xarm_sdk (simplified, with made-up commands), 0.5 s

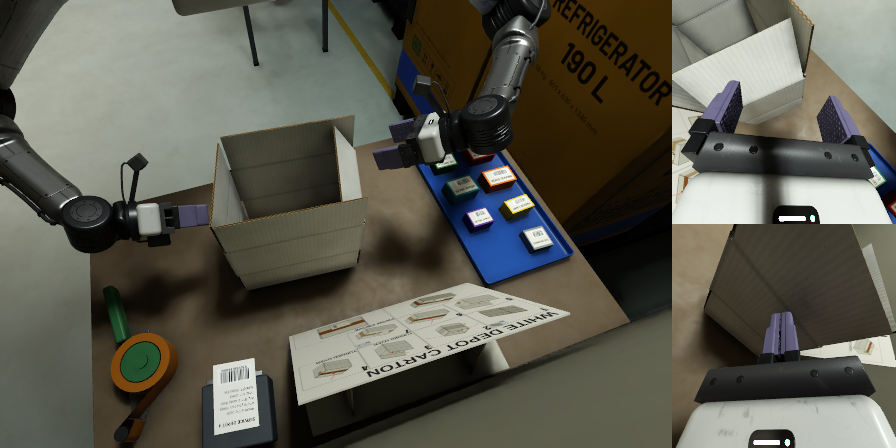R 408 -211 210, 0 95 -32, 57 27 78, 0. L 411 162 272, -46 -72 -52, -70 65 -28, 94. Base. Camera 820 -102 808, -46 18 -87, 33 94 2
right.set_servo_cartesian([408.5, -210.9, 209.6, 112.5, -32.5, 167.4])
right.set_gripper_position(3)
left.set_servo_cartesian([411.0, 161.8, 272.1, -151.7, -53.6, -156.2])
left.set_gripper_position(850)
base.move(0.0, 0.0, 0.0)

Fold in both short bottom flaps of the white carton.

right.set_servo_cartesian([413.6, -212.9, 231.5, 120.2, -22.6, 168.0])
right.set_gripper_position(8)
left.set_servo_cartesian([392.8, 152.0, 320.0, -159.3, -38.4, -164.7])
base.move(0.0, -0.1, 0.0)
